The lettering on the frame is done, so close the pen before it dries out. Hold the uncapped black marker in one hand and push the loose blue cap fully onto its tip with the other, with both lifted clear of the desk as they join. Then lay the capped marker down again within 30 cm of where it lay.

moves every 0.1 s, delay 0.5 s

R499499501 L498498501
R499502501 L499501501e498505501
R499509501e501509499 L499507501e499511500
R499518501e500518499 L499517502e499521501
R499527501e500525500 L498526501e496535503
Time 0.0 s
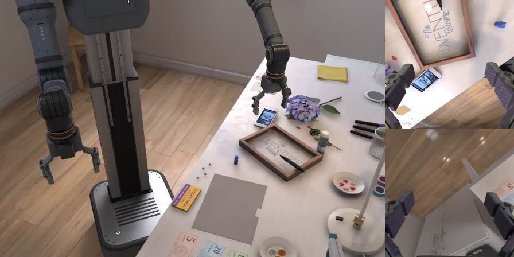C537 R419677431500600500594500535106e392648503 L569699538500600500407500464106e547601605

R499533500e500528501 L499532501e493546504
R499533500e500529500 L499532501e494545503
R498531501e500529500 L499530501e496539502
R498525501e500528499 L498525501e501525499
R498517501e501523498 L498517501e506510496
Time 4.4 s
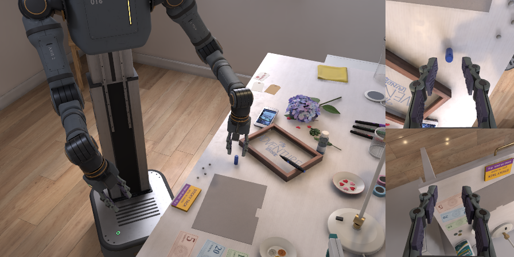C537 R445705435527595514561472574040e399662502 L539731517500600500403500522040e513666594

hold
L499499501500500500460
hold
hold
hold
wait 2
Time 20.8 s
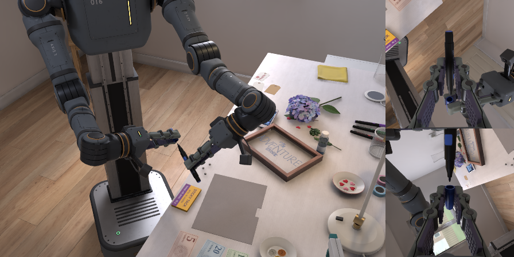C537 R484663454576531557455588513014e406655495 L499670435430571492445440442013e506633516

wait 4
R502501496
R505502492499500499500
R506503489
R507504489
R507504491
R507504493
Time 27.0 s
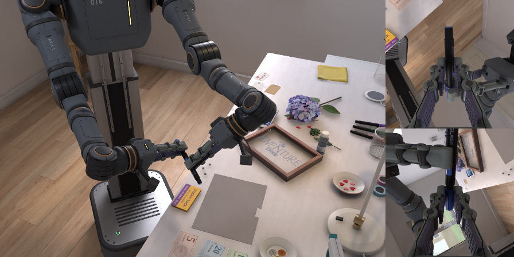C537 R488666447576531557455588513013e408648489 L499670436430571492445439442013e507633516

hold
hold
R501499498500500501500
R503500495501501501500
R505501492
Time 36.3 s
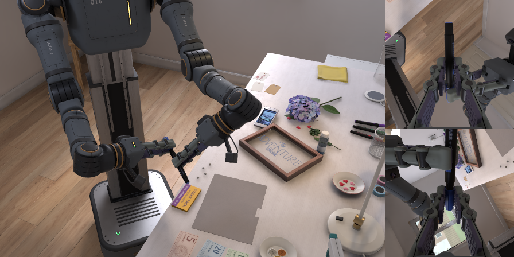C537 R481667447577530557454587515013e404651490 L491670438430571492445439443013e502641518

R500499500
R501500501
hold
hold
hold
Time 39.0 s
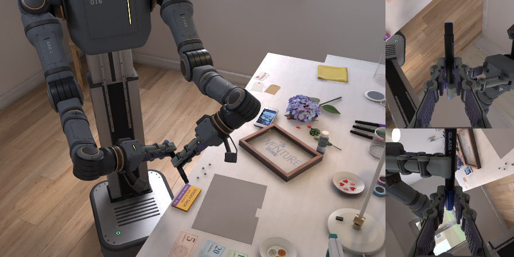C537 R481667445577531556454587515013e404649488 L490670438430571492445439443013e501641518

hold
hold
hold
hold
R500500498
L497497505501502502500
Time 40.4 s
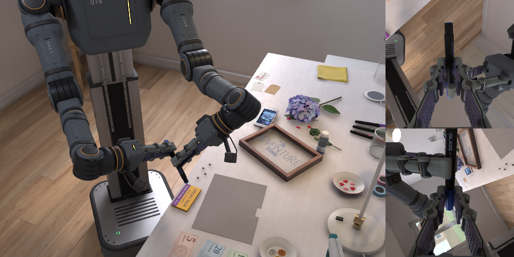C537 R481667445577531556454587515013e404649488 L490670438430571492445439443013e501641518

hold
R500500498 L498498504501501501500
R500500499500501500500 L499498503
R500500500 L500499502501500500500
R500499501500500500500 L501499502
L501499501500499499500
R499498502500499500500 L501499501
L501499501
hold
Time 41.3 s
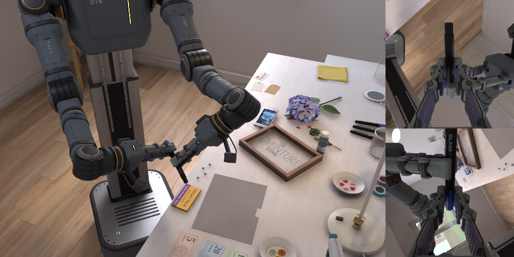C537 R481667445577531556454587515013e404649488 L490670438430571492445439443013e501641518

hold
hold
hold
hold
L500499501
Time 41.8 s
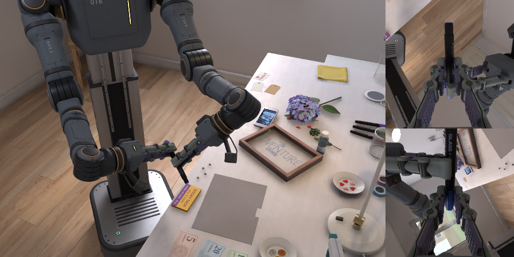C537 R481667445576531557454587515013e404648488 L490670438430571492445439442013e501641518

hold
hold
L500499502
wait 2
R497497506 L499499503
R494495510 L498498503
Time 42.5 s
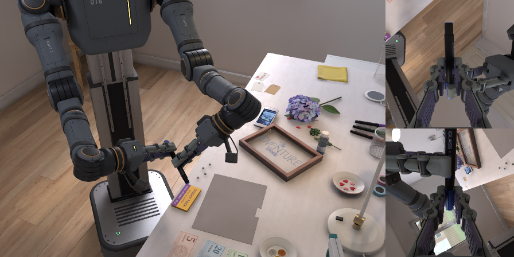C537 R481667445576531557454587515013e404649488 L490670437430571492445440442013e502641518

R489491519500501500500
R486488526
R484486529
R485487528
R491491517
R498497505
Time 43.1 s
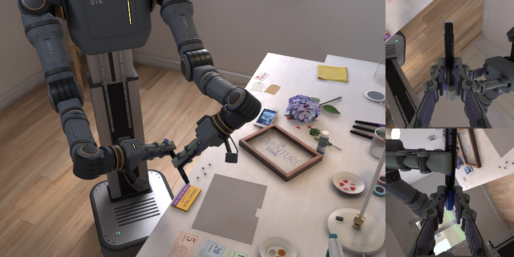C537 R480666448576531557453587515013e403652490 L490670438430571492445440442013e501641518

R504503493
R508507485
R509507484499500500500
R508506486
R508505489
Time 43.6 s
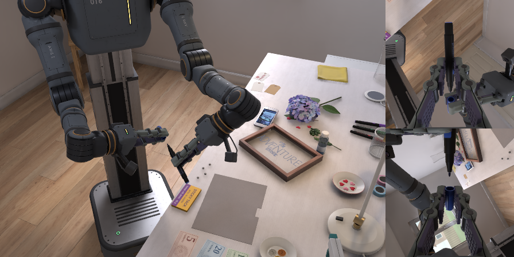C537 R475662456577531556454587516013e401659498 L490670438430571492445440442013e501641518

R507505492
R506504493
R504503494
R501501495
R498499497
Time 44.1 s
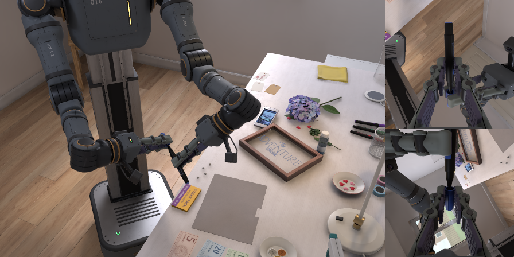C537 R479665450576531557454587515013e403654492 L490670438430571492445440442013e501641518

R497499498
R496498498
hold
R498499499
R499499500
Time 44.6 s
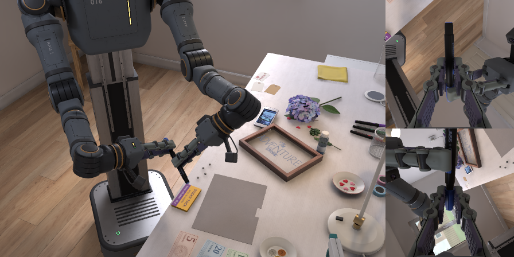C537 R481667447576531557454587515013e404651490 L490670438431571492445440442013e501641518

R501500500
hold
hold
L500499502
hold
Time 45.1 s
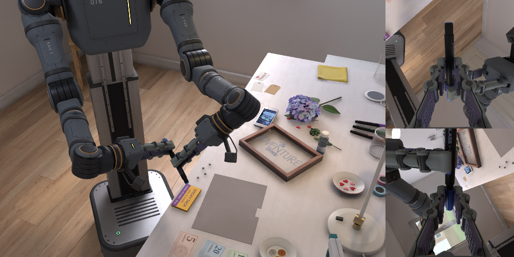C537 R480667446577531557454587515013e403650489 L490670438430571492445440442013e501641518

hold
R500499500
R501500499 L499499503
R501500498500501500500 L498498503500501501500
R500500497499502500500 L497498504
R500500498 L497497503501501501500
L497497504501501501500
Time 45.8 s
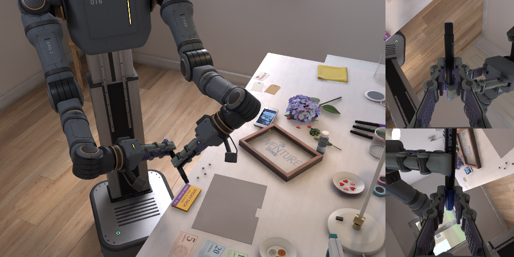C537 R481667446577531556454587515013e404650489 L490670438430571492445440442013e501641518

hold
hold
R500501498499502501500 L496497505501502502500
R500501497
L495497506
R500501496499503501500 L495496506501503502500
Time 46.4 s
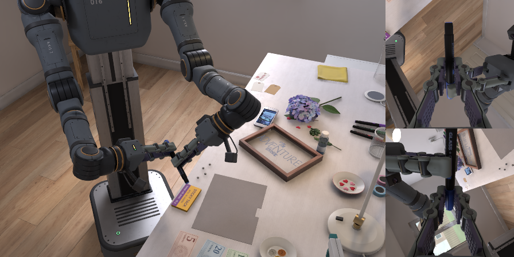C537 R481667445577531556454587515013e404650488 L490670438430571492445439442013e501641518

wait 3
R500501497499502501500 L497497505502501501500
R500501498499501500500 L498498504501500501500
R500500499 L499499503501500500500
R500500500500500500500 L500499502
L500498502500500500500
R499499500500500500523
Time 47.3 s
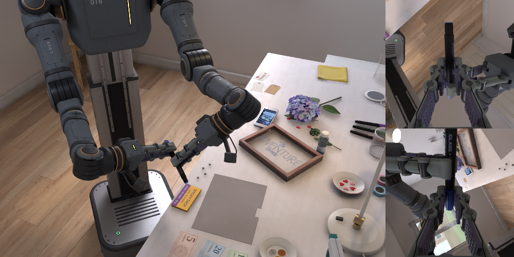C537 R481667445577531556454587515013e404650489 L490670438430571492445439443013e501641518

hold
hold
L499499502
hold
hold
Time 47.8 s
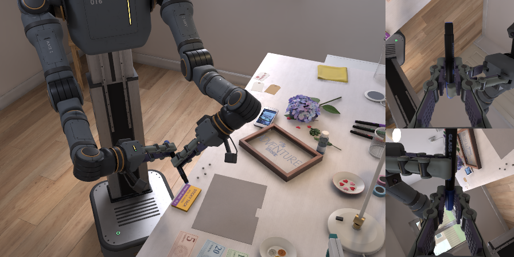C537 R481667445577530557454587515013e404649488 L490670438430571492445439443013e501641518

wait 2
R490495495500500500524
R481491488 L500500503500500499500
R473488482 L504504509500500497500
R471488482 L509511518500500495500
R478490487 L518521532501500491500
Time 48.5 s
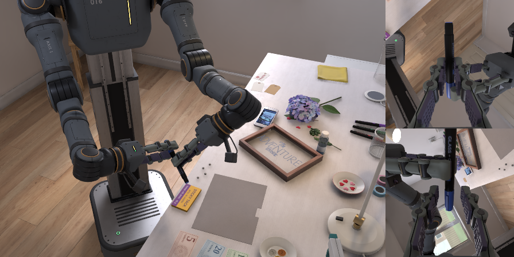C537 R481667445577531556454587515037e404649488 L490670438430571492445439443013e502641519

L525529543501501488500
L530534551501501486500
L532536554501501486500
L532538554501501485500
R499499501 L532538554501501485500
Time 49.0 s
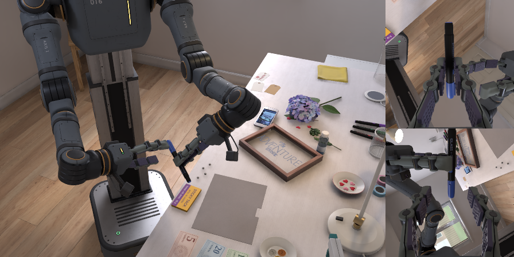C537 R473664439577531556454587515061e400646483 L493673442433574492442442443013e502646522

L532537554502502485500
L532536555502502485500
L532536555502502484500
L532537555502501484500
L532537554502501484500
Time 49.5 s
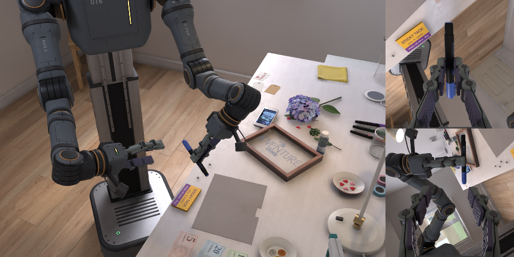C537 R472664438577531556454587515061e399645483 L505687462449586492432454443013e504660539

L533537554501501485500
L532536554501502485500
L532536554501502485500
L532536554502501484500
L532536553502501484500
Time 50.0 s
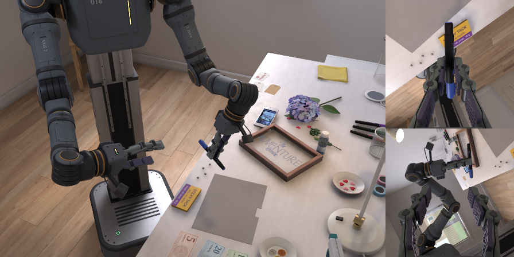C537 R472664438577531556454587515060e399645483 L518702483468595495423471443013e508668560

L530538551501501485500
L527541546501501487500
L520547534501501490500
L512550521
L505545511
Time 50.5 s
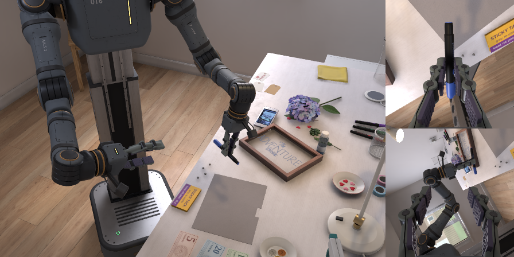C537 R472664438577531556454587515061e399645482 L531717504488599497418489444013e513668584

L501534505500500498500
L499520502
hold
hold
hold
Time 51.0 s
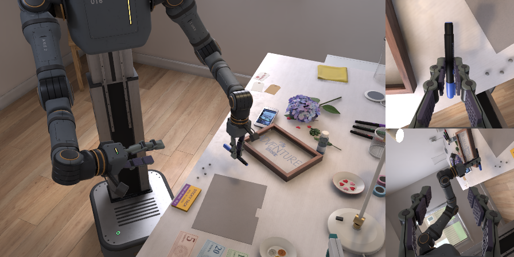C537 R472664438577531556454587515061e399645482 L539736517500600498417499445013e511667594

hold
hold
hold
L499499499
hold
L499499499
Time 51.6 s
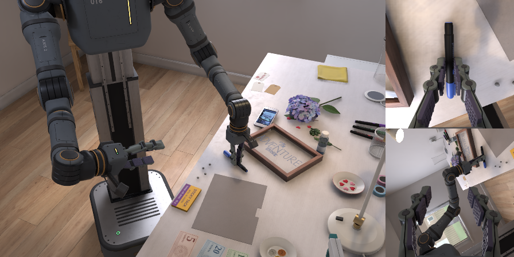C537 R472664438577531556454587515061e399645482 L539741517501600498417500445013e509668593

hold
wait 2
L499498501500500500517
hold
hold
L499499500
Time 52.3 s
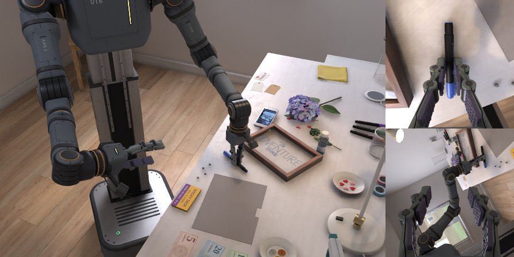C537 R472664438577531556454587515061e399645482 L539741517501600498417500445013e509668592

hold
hold
L499492501500500500520
L499480501
L499468501
L500461501
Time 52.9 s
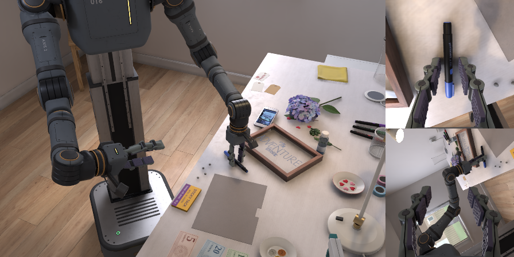C537 R472664438577531556454587515061e399645482 L539741517501600498417500445030e509668592

L499458501
L499458501500500500500
L499464501
L499476501
hold
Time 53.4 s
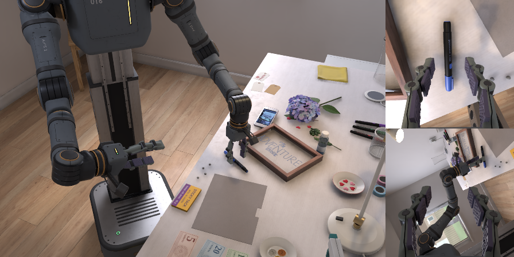C537 R472664438577531556454587515061e399645482 L539733517501600498417500445050e512666595

hold
hold
hold
hold
hold
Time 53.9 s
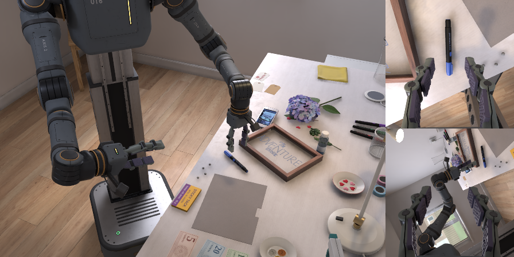C537 R472664438577531556454587515061e399645482 L539721517501600498417500445050e518662597

hold
hold
hold
hold
hold
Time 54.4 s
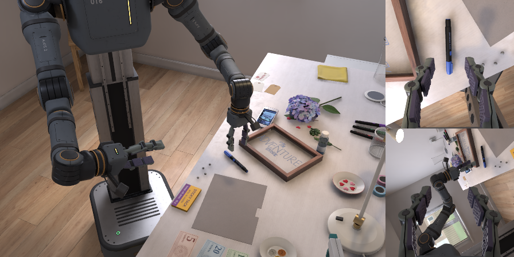C537 R472664438577531556454587515061e399645482 L539721517501600498417500445050e519662597

hold
hold
hold
hold
hold
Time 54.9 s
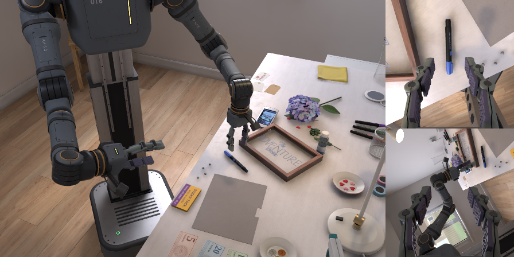C537 R472664438577531556454587515061e399645482 L539721517501600498417500445050e519662597

done
